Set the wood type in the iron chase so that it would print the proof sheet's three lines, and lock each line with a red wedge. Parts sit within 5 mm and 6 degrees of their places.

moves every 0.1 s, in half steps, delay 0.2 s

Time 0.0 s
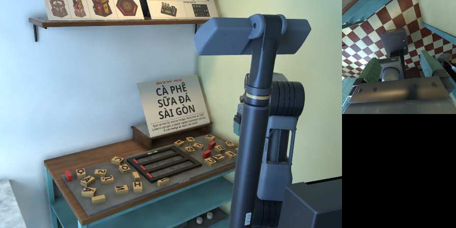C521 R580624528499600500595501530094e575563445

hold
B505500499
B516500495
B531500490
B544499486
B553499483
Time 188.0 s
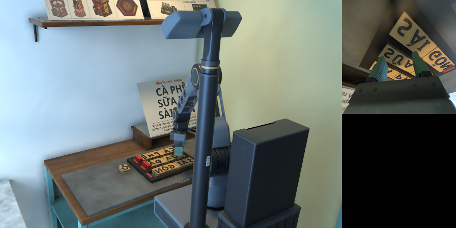C521 R520682596499600500483499401060e537572539

R603506555500552500500
R593508548501546497500
R579508541501538497500
R550508527502526499500
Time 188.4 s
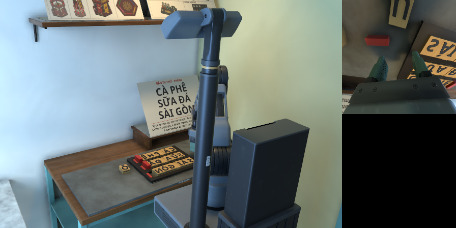C521 R542683609499600500446499416060e545575546

R523506514502512499500
R507502506501504497500
hold
R500500500500500500500
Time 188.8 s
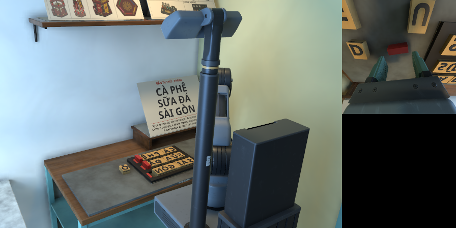C521 R552684614500600500433500426060e550578550

R500500500
hold
hold
R499512498500498500500
R499522498
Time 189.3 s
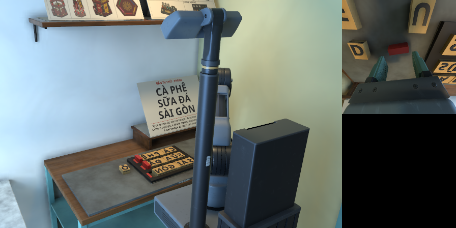C521 R552684614500600500433500426060e550578550

R499526498
R500524500
R500520500
R500512500500500500480
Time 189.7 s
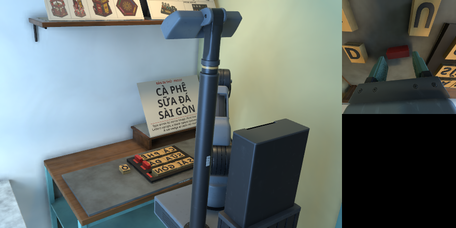C521 R552689613500600500433500425060e550580553

hold
R500502500
hold
hold
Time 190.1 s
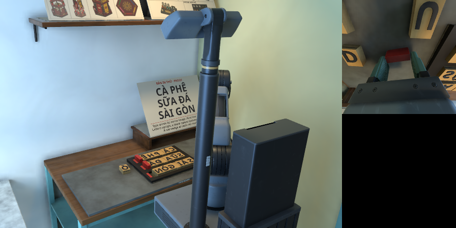C521 R552691613500600500433500425050e550580554

hold
R500498500
R500484500
R500468500
R499454498
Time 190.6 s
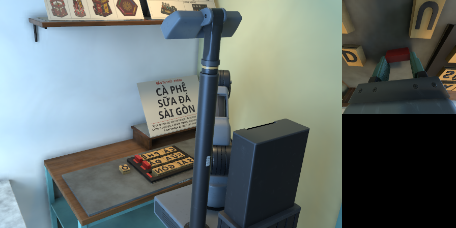C521 R552690613500600500433500425049e550580553

R496448495500496500500
R480458482500488500500
R458472465500476500500
R430484445501462502500
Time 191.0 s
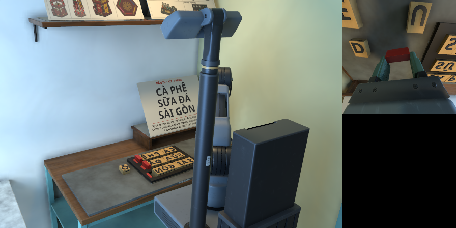C521 R550680612500600501436500423049e549575547

R413490430503452501500
R402492419503446501500
R396494415503442501500
R399498416501442502500
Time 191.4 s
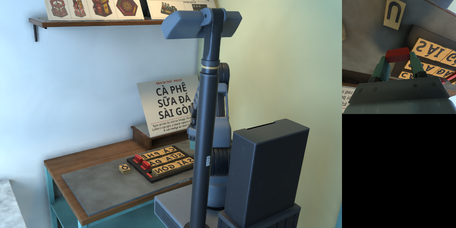C521 R535677600500600502461502408049e545571539

R399500416501442502500
R397502417503444501500
R396504415503442501500
R399506416503442501500
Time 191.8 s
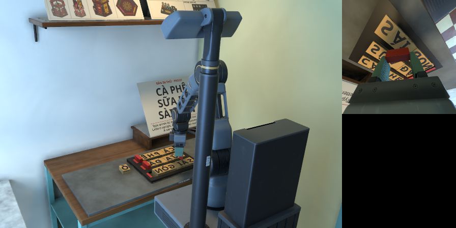C521 R513677581498600504503504400049e539566527

R400508420503444501500
R413512430503452501500
R430518445503462501500
R458526467500476500500
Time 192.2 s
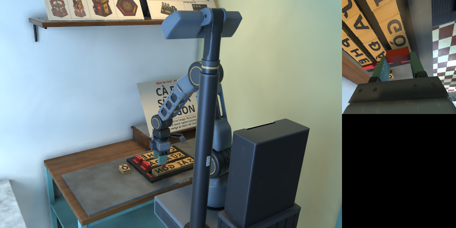C521 R492678563497600506544506411049e534565520

R479528487500490500500
R492524497
R497518499
R500510500
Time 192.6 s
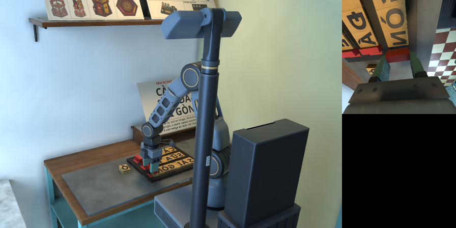C521 R484684557497600506557507418049e526567521

hold
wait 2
R500500500500498500500
hold
hold
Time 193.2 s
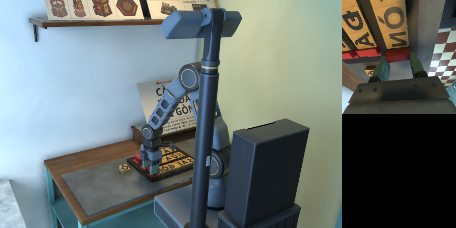C521 R484686556496600506557507418049e526568522

hold
R503504501
R504506500498502501500
R504508500
R502506499500500500500
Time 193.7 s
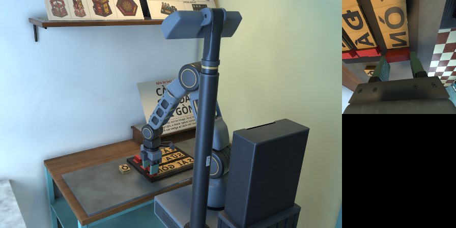C521 R484686557496600506557507418049e525568522

R500506500497500497500
R500508500494500496500
R498512501494500496500
R498512501494500496500
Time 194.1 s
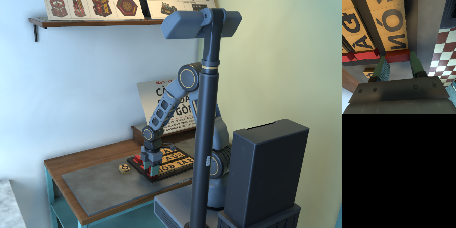C521 R484688557497600504557505418049e524569524

R501508502
R501504502497500499500
hold
hold
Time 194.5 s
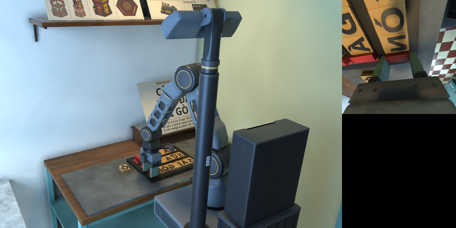C521 R484690557499600500557500418049e522570526

R500500500
hold
hold
hold
R500500500500500500511
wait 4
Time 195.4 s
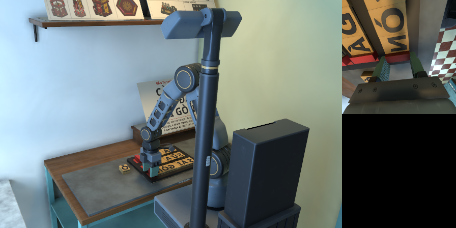C521 R484690557500600500557500418049e522570526

hold
R500498500
R500486500
R500472500
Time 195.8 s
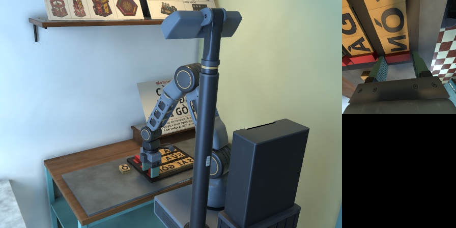C521 R484690557500600500557500418060e522570526

R500460500
R496454500500500500534
R487450499
R475444497
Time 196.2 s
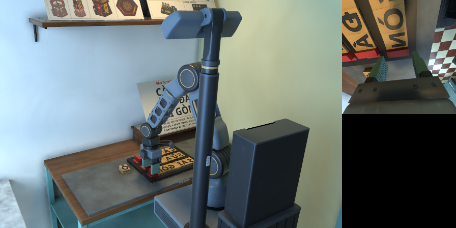C521 R484683557500600500557500418060e527567521

R465432495
R460426493
R460428493
R465440495
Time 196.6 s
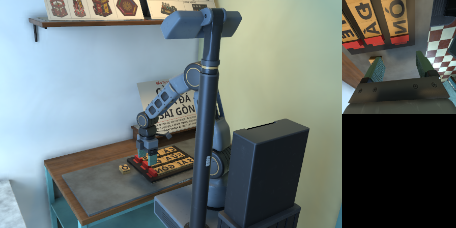C521 R479671556500600500557500418079e530566517

R478462498
R489480500
R496492500
hold
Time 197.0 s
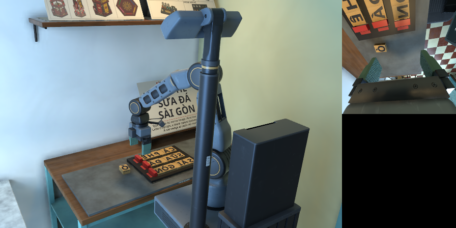C521 R472658555500600500557500418094e533564514

hold
hold
hold
hold
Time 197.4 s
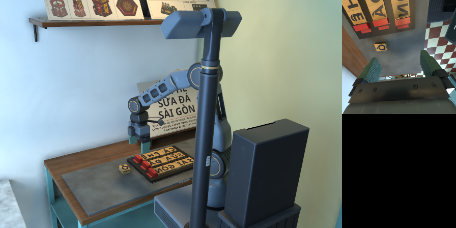C521 R471657554500600500557500418094e533564514

hold
hold
hold
hold
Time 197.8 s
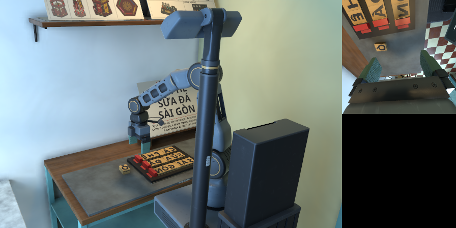C521 R472657554500600500557500418094e533564514

hold
hold
hold
hold
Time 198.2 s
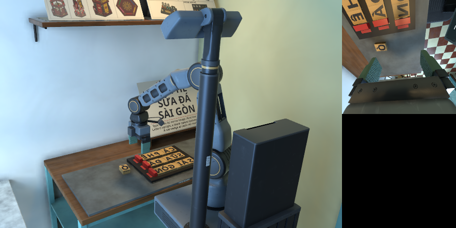C521 R472657554500600500557500418094e533564514

done
